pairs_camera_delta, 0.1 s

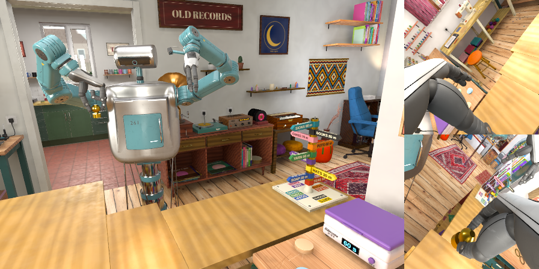R -376 -95 841, 3 96 26, 92 -14 38, 13, tips 16 27 124, 15 65 125, 7 45 63. L -43 -181 919, 3 96 26, -15 -25 95, 96, tips 15 12 123, 21 -106 124, 4 -106 125. Base. Camera 559, -3 -96 -26

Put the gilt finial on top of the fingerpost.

R: position x=+0 y=+0 z=+0 grip=-13 thumb thumb_x=+1 thumb_y=+12 thumb_z=-3 index index_x=+2 index_y=-13 index_z=-4 middle middle_x=+0 middle_y=+0 middle_z=+1 | base forward=+1 left=+1 turn_left=+0.1
